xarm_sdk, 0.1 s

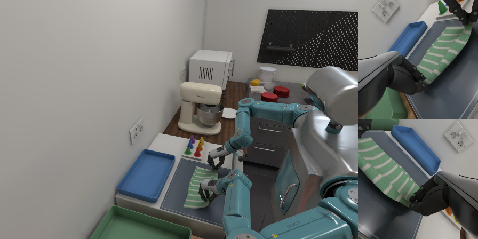R 429 -112 53, 2 0 -100, 100 7 2, 0, tips 16 34 125, 24 48 125, 5 50 124. L 431 85 52, 2 -1 -100, -95 31 -2, 0, tips 16 -35 125, 23 -49 125, 5 -50 126. Base. Camera 413 643 776, 23 -83 -51, -96 -29 2
right.set_servo_cartesian([428.6, -112.2, 53.0, 179.0, -0.1, 93.8])
right.set_gripper_position(0)
right.move_thumb(16.1, 34.4, 124.7)
right.move_index(23.8, 47.6, 124.8)
right.move_middle(4.7, 49.8, 124.3)
left.set_servo_cartesian([431.1, 84.8, 52.2, -178.9, -0.3, -108.0])
left.set_gripper_position(0)
left.move_thumb(16.5, -35.2, 125.3)
left.move_index(23.2, -49.2, 125.4)
left.move_middle(4.8, -49.9, 125.6)
base.move(0.0, 0.0, 0.0)

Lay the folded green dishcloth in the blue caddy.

right.set_servo_cartesian([430.5, -112.3, 60.0, 179.0, -0.1, 93.8])
right.set_gripper_position(5)
right.move_thumb(17.1, 53.4, 118.7)
right.move_index(19.9, 37.3, 120.5)
right.move_middle(4.0, 47.2, 123.0)
left.set_servo_cartesian([433.1, 84.7, 58.2, -178.9, -0.3, -108.1])
left.move_thumb(16.5, -55.2, 118.3)
left.move_index(19.5, -37.0, 120.0)
left.move_middle(5.0, -44.6, 122.4)
